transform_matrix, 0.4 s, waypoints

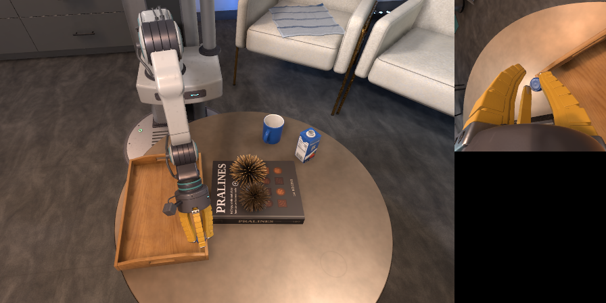R 672 89 533, 64 9 -76, -26 -91 -32, 28. Camera 998 127 1258, -66 7 -75, 12 99 -1
matrix: 0.724 -0.256 0.640 0.672 -0.403 -0.911 0.092 0.089 0.559 -0.324 -0.763 0.533; gripper: 0.028

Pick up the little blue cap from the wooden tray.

matrix: 0.681 -0.349 0.643 0.603 -0.472 -0.881 0.022 0.021 0.560 -0.318 -0.765 0.504; gripper: 0.003
